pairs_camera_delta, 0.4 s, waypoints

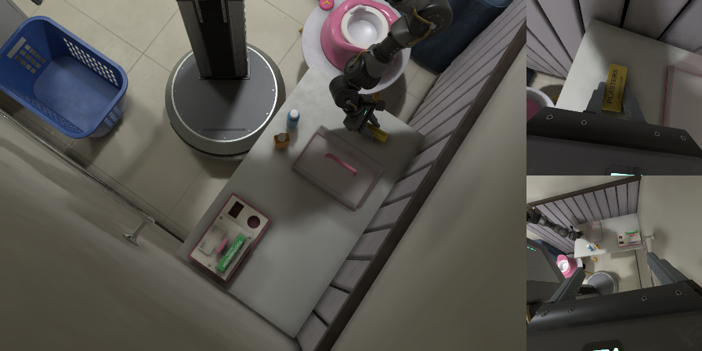R -427 -255 791, 60 48 64, -51 85 -15, 110. L 349 -145 1475, 57 47 68, -51 84 -15, 31. Base. Camera 1445, 1 -17 -99

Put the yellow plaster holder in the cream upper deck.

R: position x=+0 y=+0 z=+0 | L: position x=+1 y=-5 z=-27 grip=-31 | base forward=+0 left=+0 turn_left=+0.0
